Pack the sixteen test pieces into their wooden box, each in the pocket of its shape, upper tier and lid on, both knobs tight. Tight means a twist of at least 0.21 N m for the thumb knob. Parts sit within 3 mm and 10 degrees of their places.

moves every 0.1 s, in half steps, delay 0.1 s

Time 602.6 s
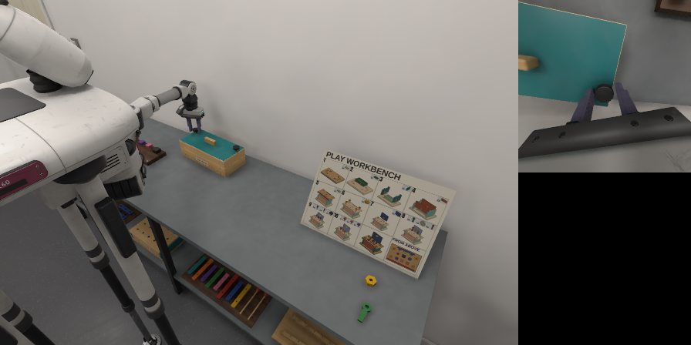C538 R412682578500600500404500528037e372623496

R500500500500466500500
R500500500500434500500
R498500500500414500500
R502500500500404500500
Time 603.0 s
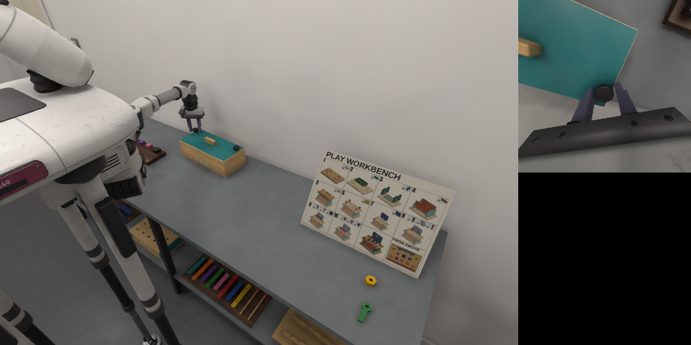C538 R412682578500600500400500503037e373623496

R500500500500400500500
R500500500500398500500
R500500500500398500500
R500500500500398500500
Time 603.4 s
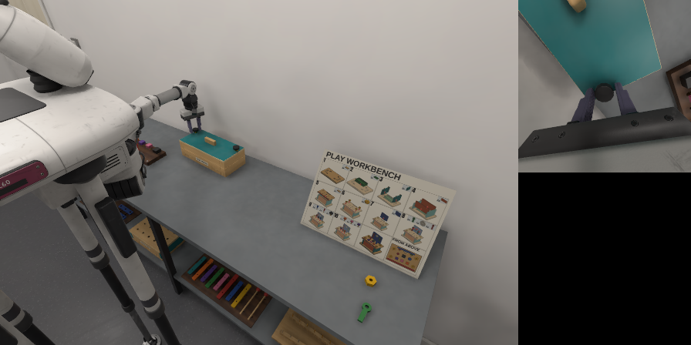C538 R412682578500600499424500435037e373623496

R500500500500398502500
R500500500500400502500e504488499
R500500500500400500500
R498500500500402500500
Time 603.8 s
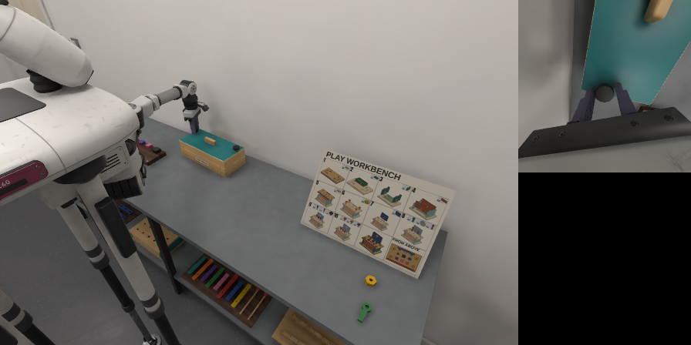C538 R412682578500600499490499401037e374621496

R498500500500426500500
R500500500500456500500
R500500500500478500500
hold
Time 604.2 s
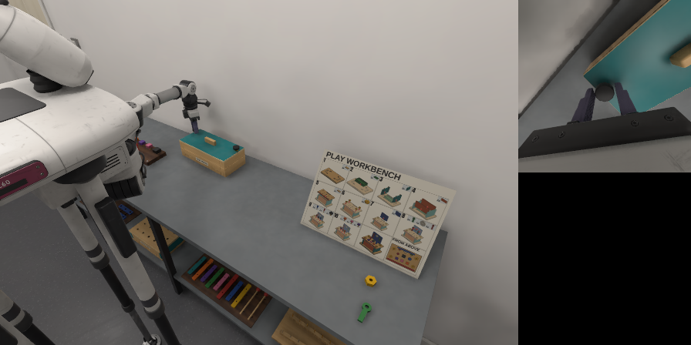C538 R412682578501600499543499410037e373620496

hold
R500500500500502500485
hold
hold
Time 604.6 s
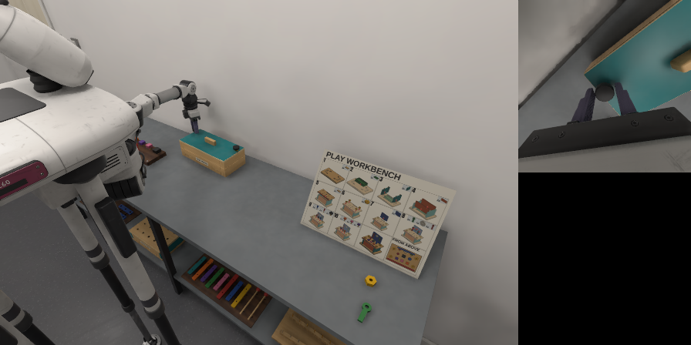C538 R412682578501600499546499411037e373620496

hold
hold
hold
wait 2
R500500500500534500490
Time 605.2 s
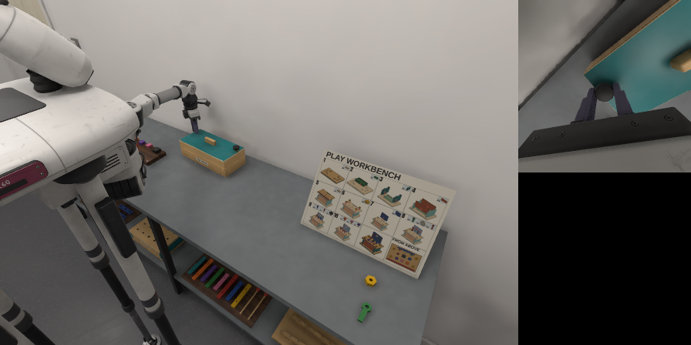C538 R412682578501600499546499411030e374620496

R500500500500568500500
R500500500500588500500
R500500500500596500500
R500500500500600498500
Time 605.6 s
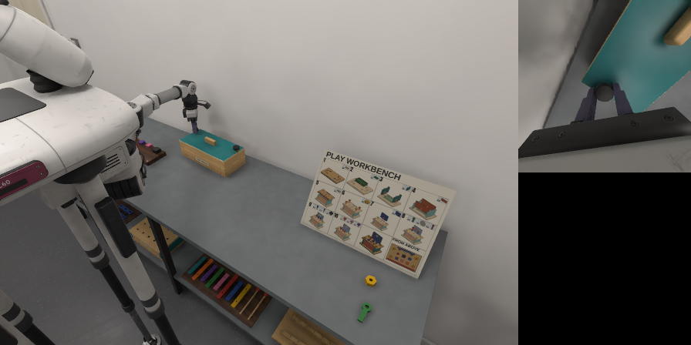C538 R412682578500600499496499400030e374621496

R500500500500602498500
R500500500500602500500
R500500498500602500500
R500500498500602498500
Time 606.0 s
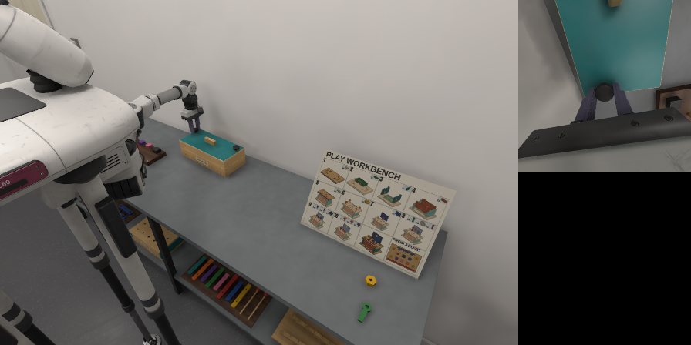C538 R412682578500600499435499424030e374622496

R500500498500602498500
R500500498500600498500
R499500498500596498500
R499500498499574498500
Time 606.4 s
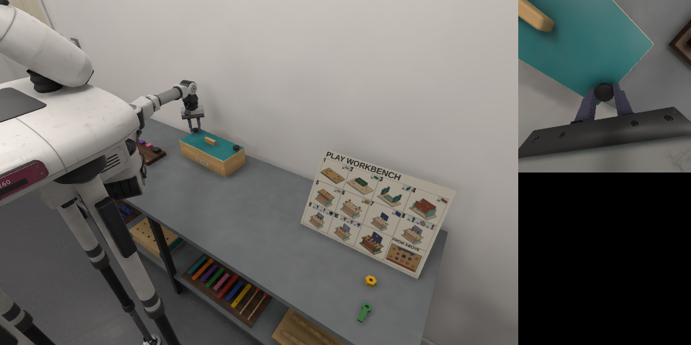C538 R412682578500600500401500489030e373623496

R499500498499546498515
R499500498499522498507
hold
hold
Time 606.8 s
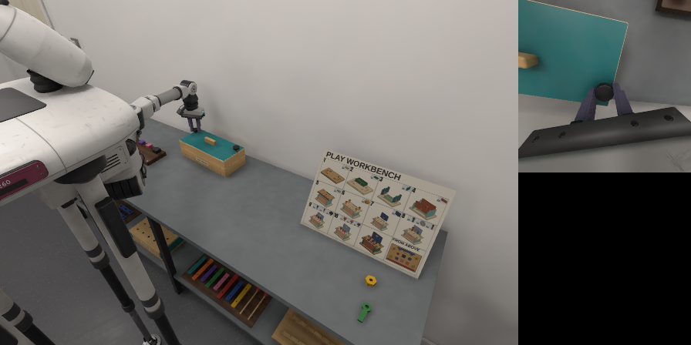C538 R412682578500600500404500528030e373623496

hold
hold
R502500500500494500500
R502500500500466500500
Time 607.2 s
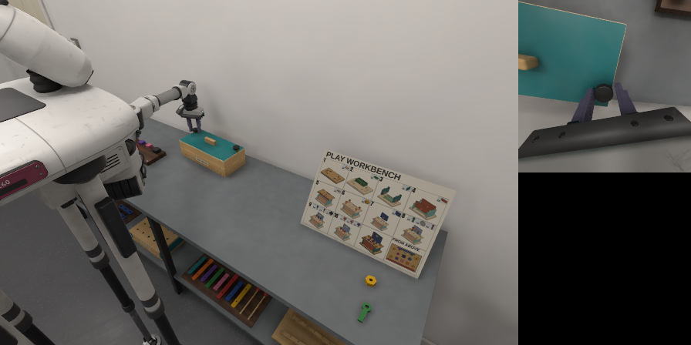C538 R412682578500600499404501528037e373623496

R500500500500434500500
R500500500500412500500
R500500500500402502500
R500500500500400502500
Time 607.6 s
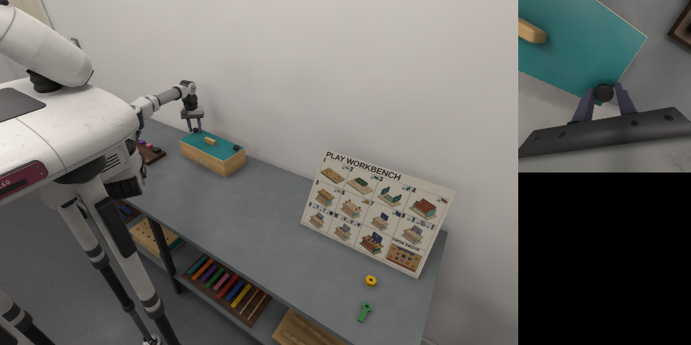C538 R412682578501600500401501486037e373623496

R500500500500400500500
R498500500500398500500
R498500500500398500500
R500500500500398500500
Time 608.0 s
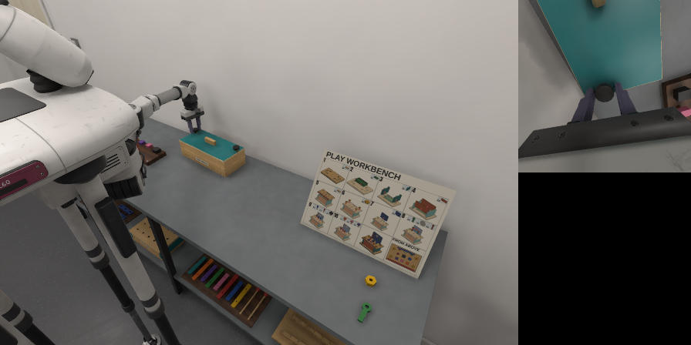C538 R412683578500600499446500416037e373622496

R500500500500398502500
R500498500500400502500
R500500500502404500500
R500500500502426500500
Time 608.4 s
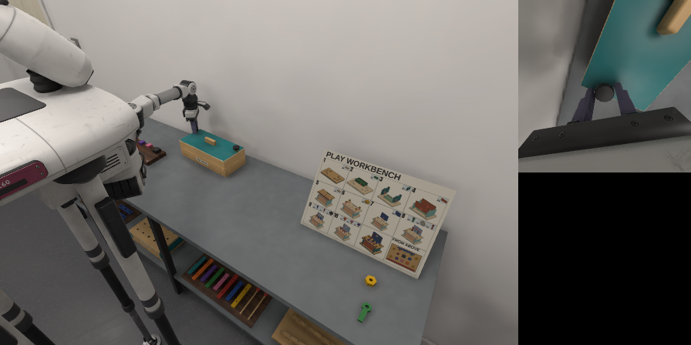C538 R412682578500600499509499400037e374621496

R500500500500454500500
R502500500500480500500
R500500500500494500500
hold
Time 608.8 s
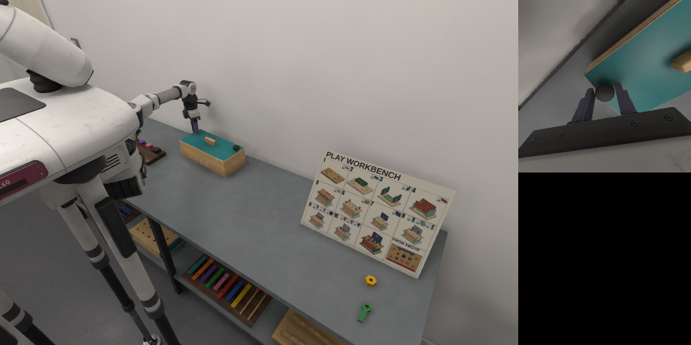C538 R412682578500600500547500411037e373621496

R498500500500500500485
hold
hold
hold
hold
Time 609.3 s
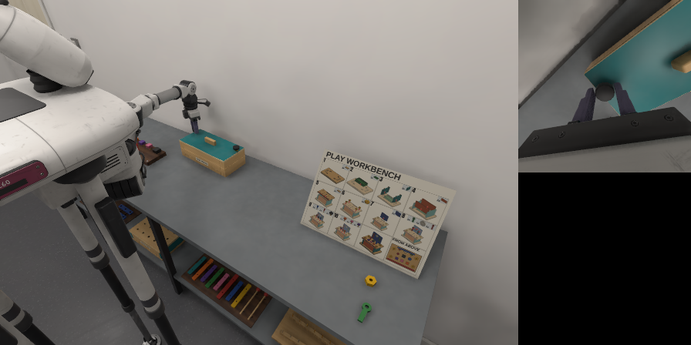C538 R412682578500600500547500412030e373621496

hold
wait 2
R500500500500534500500
R502500500500570500500
R502500500500590500500
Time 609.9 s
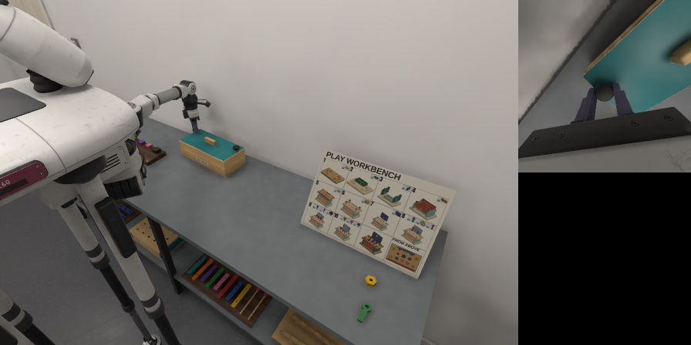C538 R412682578500600500531500405030e373621496

R502500500500598500500
R500500500500602498500
R500500500499602498500
R500500498498602500500
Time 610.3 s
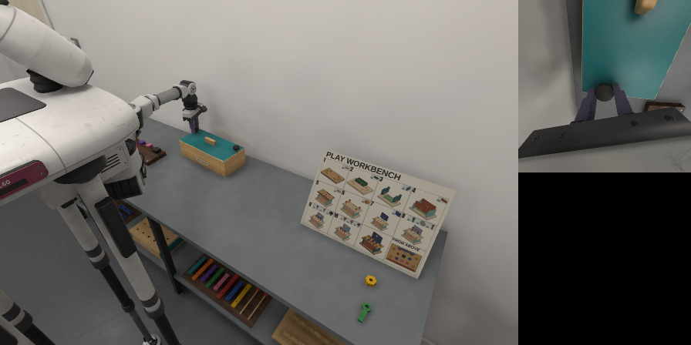C538 R412682578500600500451500413030e373622496

R500500498500602500500
R500500498500602500500
R500500498500602500500
R500500498498602500500
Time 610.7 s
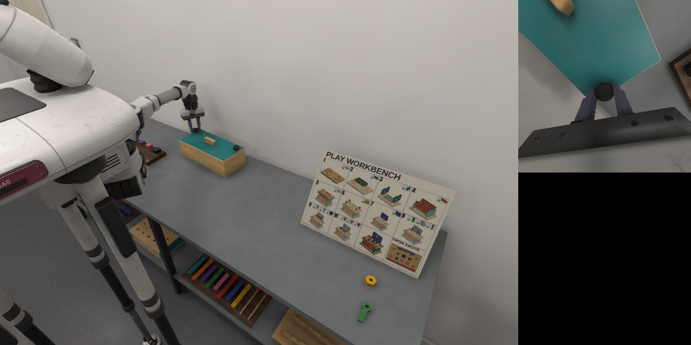C538 R412683578500600500404500471030e373623496

R499500498498596500500
R499500496498574500500
R499500498500546500515
R499500498500522500507
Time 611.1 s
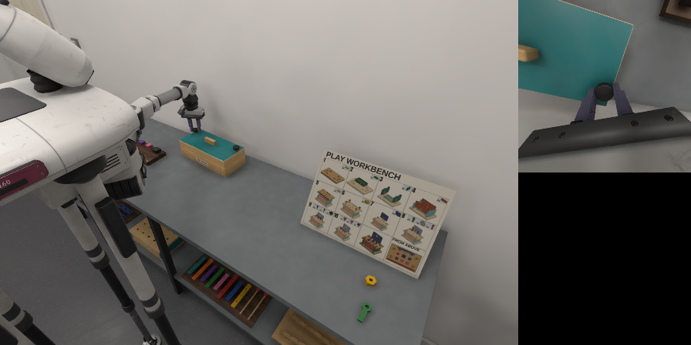C538 R412683578500600500403500523030e373623496

hold
R499500498498500500500
R499500498
hold
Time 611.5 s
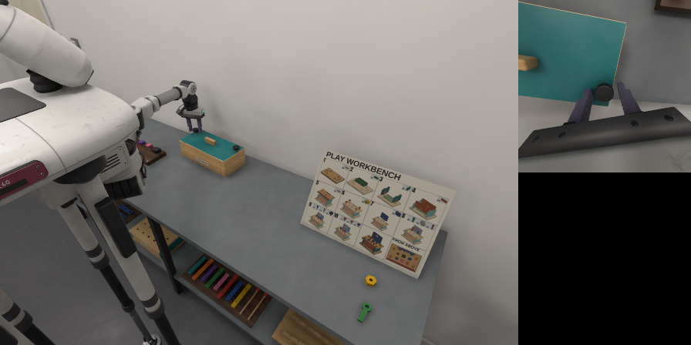C538 R412682578500600500404500529038e373624496

R500500500500494500500
R500500500500466500500
R500500500500434500500
R500500500500414500500
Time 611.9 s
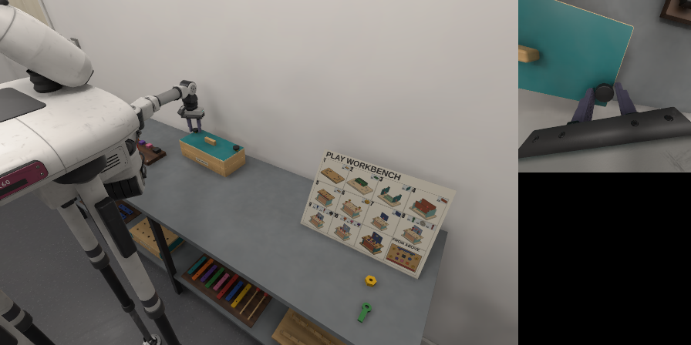C538 R412683578500600500401500512037e373623496

R500500500500404500500
R500500500500400500500
R500500500500398502500
R500500500500398502500
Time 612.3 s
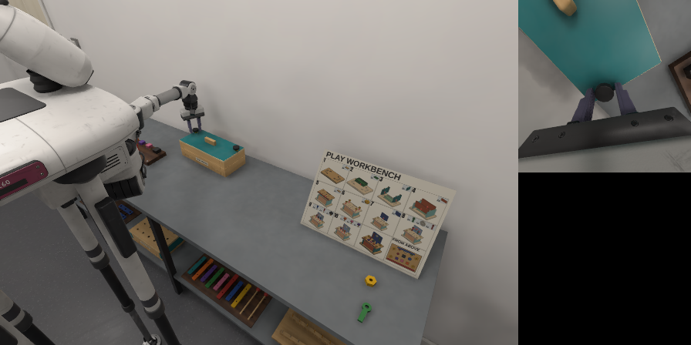C538 R412683578500600500423500436037e373623496

R500500500500400500500
R498500500500400500500
R498500500500400500500
R500500500500400500500
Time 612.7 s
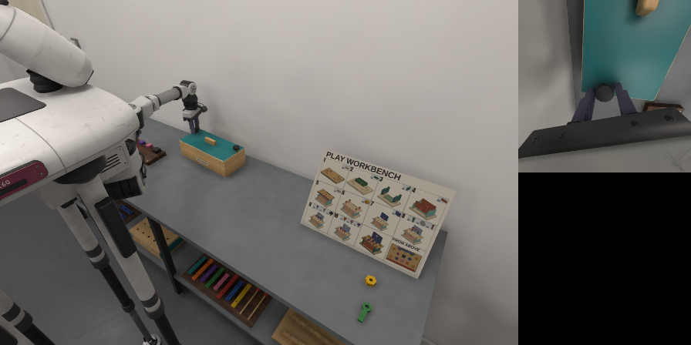C538 R412683578500600499479499402037e373622496

R500500500500404500500e500488498
R500500500500426500500
R500500500500454500500
R500500500500478500500
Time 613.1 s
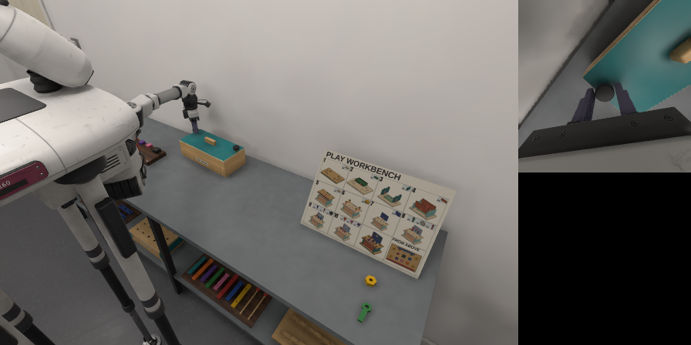C538 R412683578501600499539499408037e373620496

hold
hold
R500500500500502500485
hold
hold
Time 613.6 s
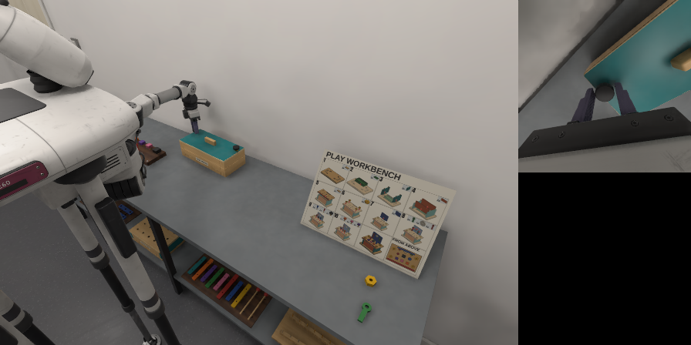C538 R412683578501600499544499410037e373620496

hold
hold
hold
hold
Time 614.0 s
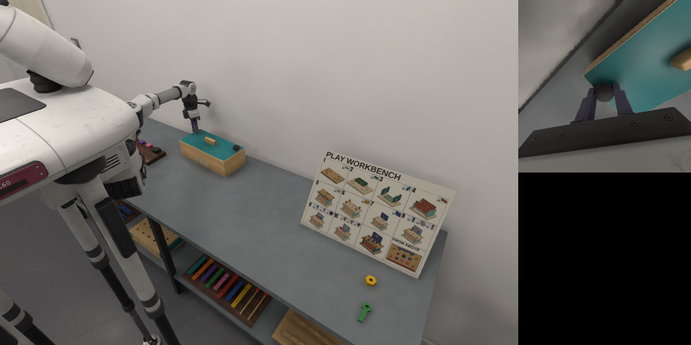C538 R412683578501600499544499410030e374620496

hold
R500500500500532500500
R500500500500568500500
R500500500500588500500
R500500500500596500500
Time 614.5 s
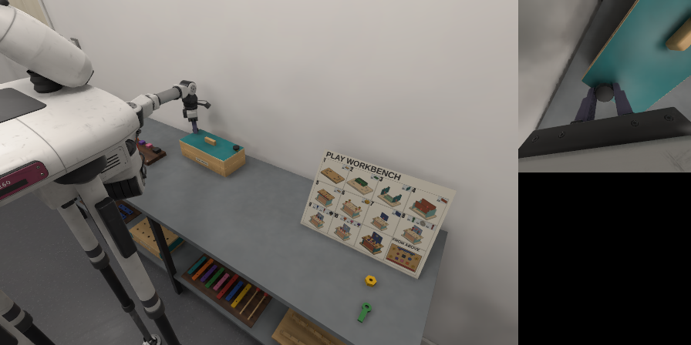C538 R412683578500600499513499401030e374621496

R500500500500600500500
R500500500500600498500
R500500500500600498500
R500500500500602498500
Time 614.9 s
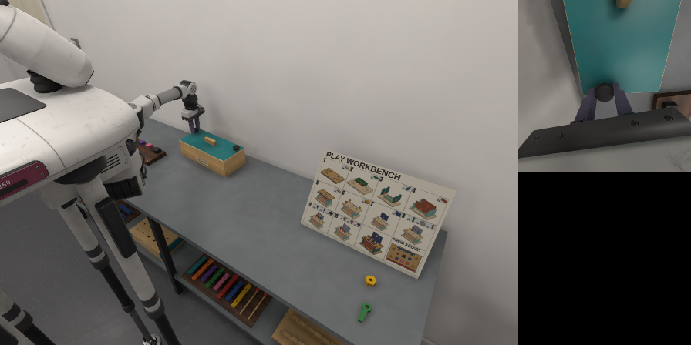C538 R412683578500600499435500424030e374622496

R500500498500602498500
R500500498500600498500
R500500498500600498500
R499500498500596498500
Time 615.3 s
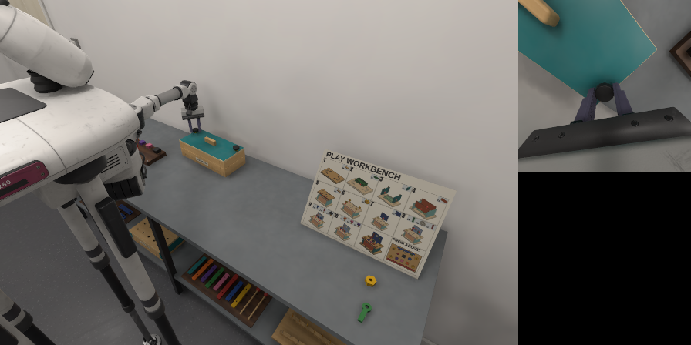C538 R412683578500600500401500490030e373623496

R499500498500574498500
R498500500500548500500
R498500500500524500500
R498500500500510500500
